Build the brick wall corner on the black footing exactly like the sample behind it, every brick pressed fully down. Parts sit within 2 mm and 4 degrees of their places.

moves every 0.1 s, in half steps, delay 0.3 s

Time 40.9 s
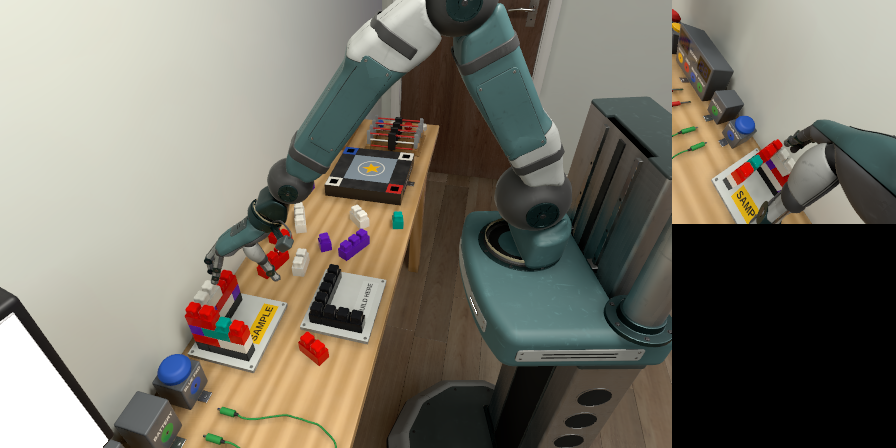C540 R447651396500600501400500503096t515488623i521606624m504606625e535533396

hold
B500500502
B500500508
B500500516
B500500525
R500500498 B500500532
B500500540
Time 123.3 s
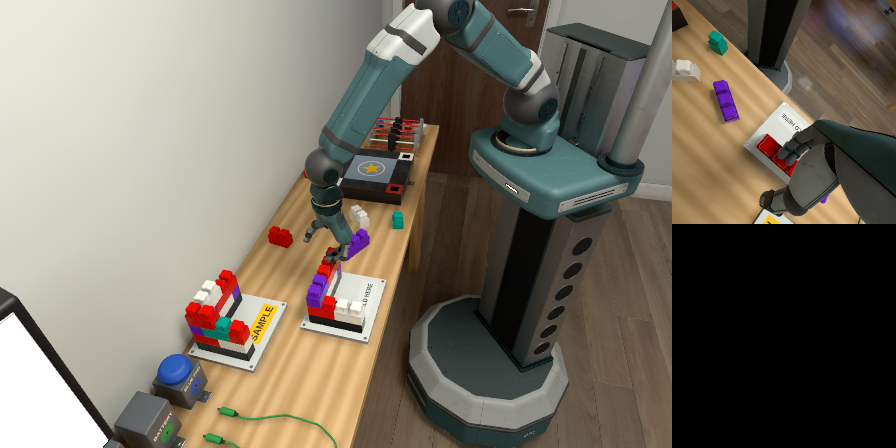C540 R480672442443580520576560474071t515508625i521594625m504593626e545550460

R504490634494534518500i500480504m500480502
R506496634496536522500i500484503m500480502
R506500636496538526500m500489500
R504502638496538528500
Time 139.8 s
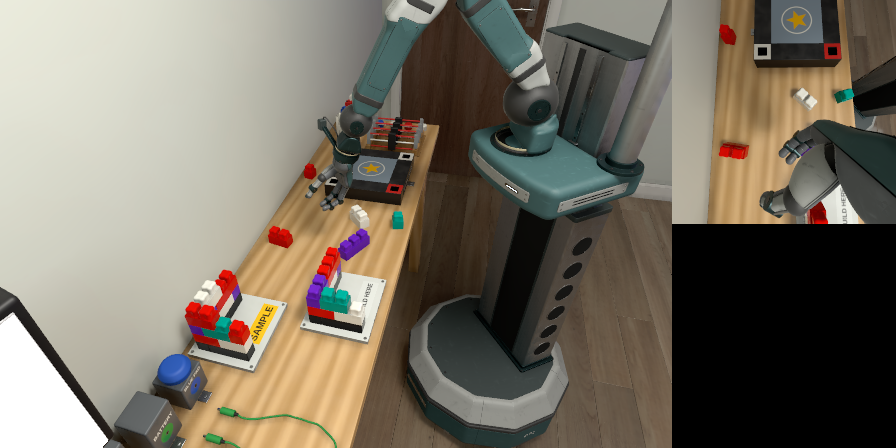C540 R477668487423559475549580535052t515513624i521580625m504580626e552540486

R482500632494540486500
R482500632492538484500
R482500632492538482500
R482502632490536480500
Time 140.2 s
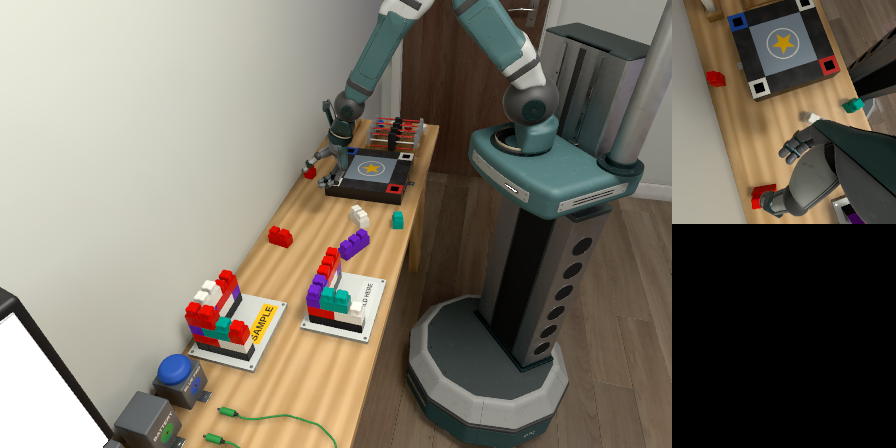C540 R473668515421561497560579515052t515513624i521580625m504580626e549544497

R480508630490534480500
R480518628492532484500
R482530622492530486500
R486552610494526490500
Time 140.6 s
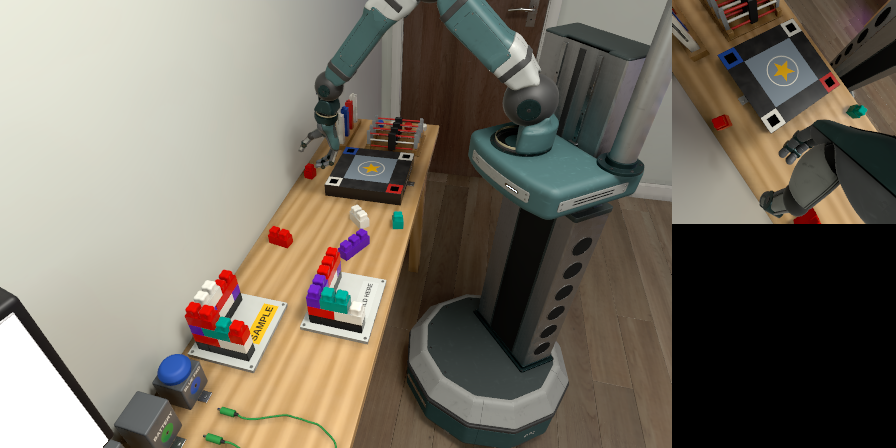C540 R470668540430570511570571495052t515513624i521580625m504580626e545550507

R488572592496522494500
R491576556498514496500
R494566524
R496538506502502502500
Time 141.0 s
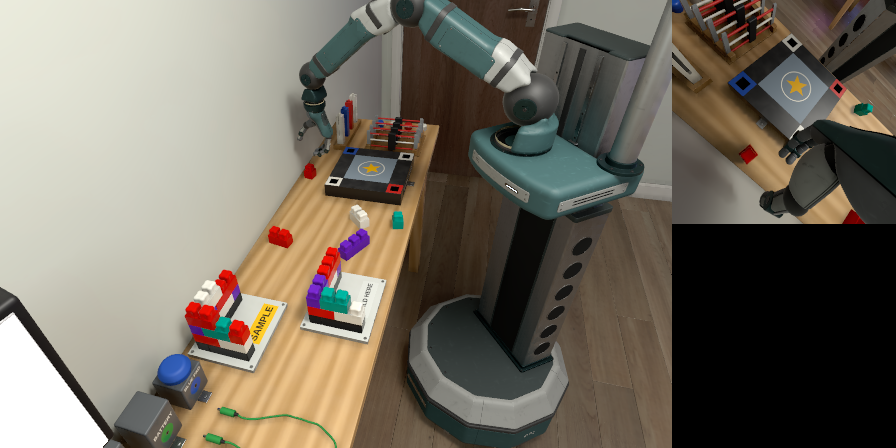C540 R467678568443579521574561473052t515513624i521580625m504580626e537572524

hold
hold
R500500498500500500500
R500504498
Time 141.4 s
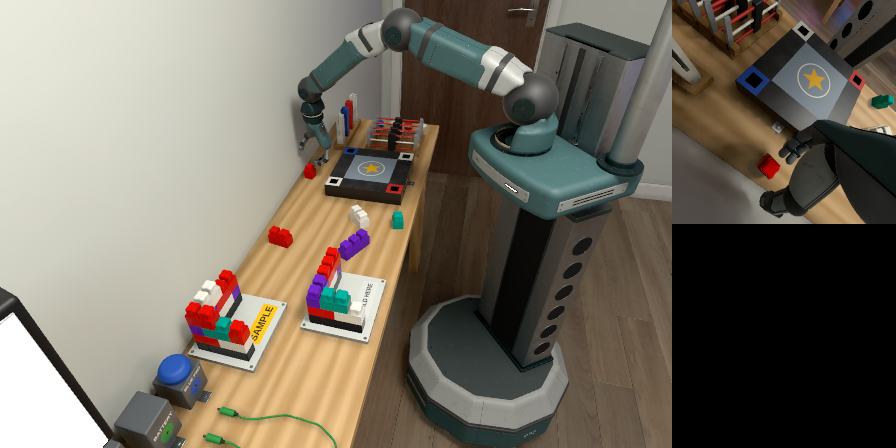C540 R466689574445580524573560469052t515513624i521580625m504580626e534580527

R498524498
R498544498500498500500t500505500i500495500m500495500
R498554500
R500554500m500495500
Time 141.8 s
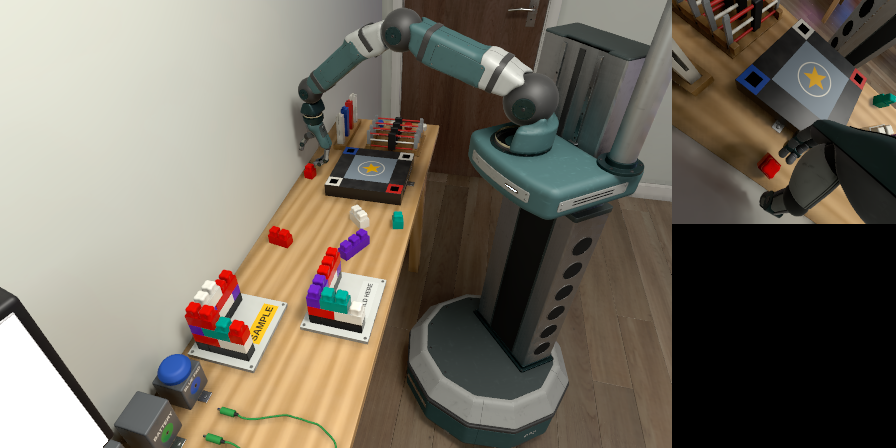C540 R466690574445580524573560469052t515513624i521580625m504580626e534582527

R500542500t500504500i500496500m500495500
R500528498t500504500i500496500m500495500
R500512500i500496500m500495500
Rt500504500i500496500m500494500
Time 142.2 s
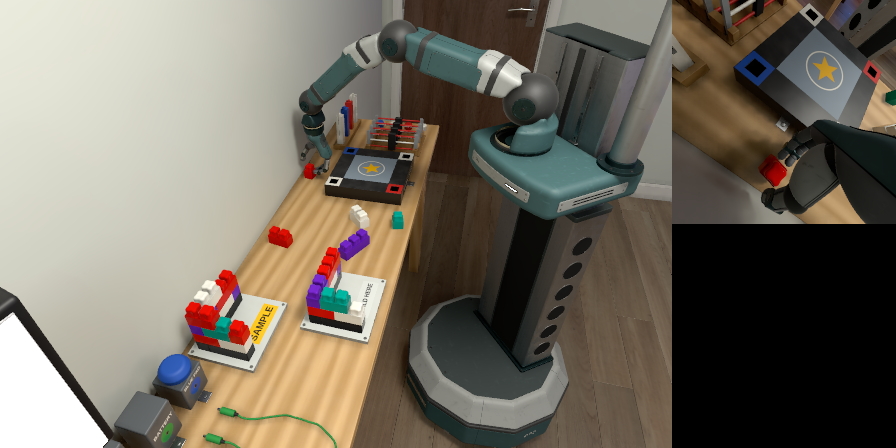C540 R466701574445580523574560469043t515518624i521576625m504575626e532590528

Rt500503500i500499500m500499500
Rt501511498i500495499m500497499
Rt501519496i500491498m500496498
Rt501520495i500490497m500494497
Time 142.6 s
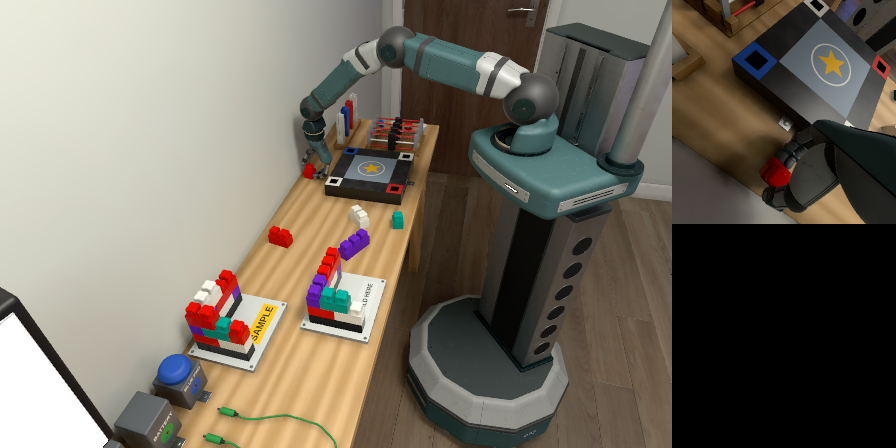C540 R466703574444580523574560469037t515519625i521571625m504570626e532591529

Rt501517496i500489498m500492498
hold
hold
hold
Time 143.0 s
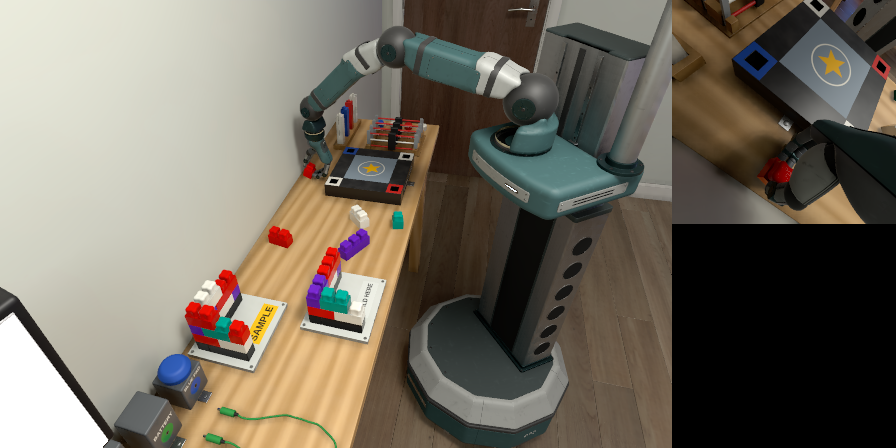C540 R466703574444580523574560469028t515526623i521569624m504569625e532591529

hold
R498468498500498500500
R500432494
R504400482502494504500
R509386464504488506500
